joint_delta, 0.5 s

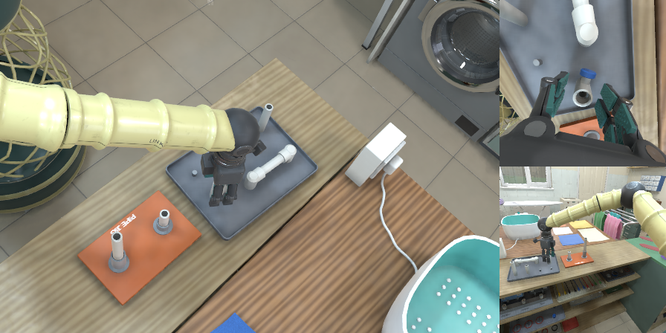R joints 118 29 46 87 -62 -65 7, 844 -184 56, 0 0 -100, 57 -82 0, 58. Torso joints 549. Camera 923 -694 1103, -3 49 -87, 90 40 19

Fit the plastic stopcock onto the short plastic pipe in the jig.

R494504510499492495503442
